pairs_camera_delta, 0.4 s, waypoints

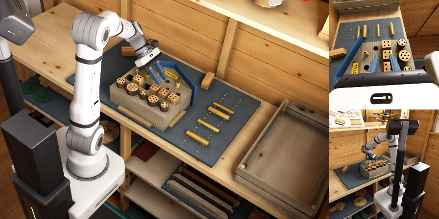R -15 -124 1522, 50 82 27, -57 55 -61, 30. Base. Camera 2049, 9 -70 -71

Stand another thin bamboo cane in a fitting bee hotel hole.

position x=+71 y=+33 z=-21 rotation rx=+14.5 ry=-13.8 rz=+15.3 | base forward=+0 left=+0 turn_left=+0.0
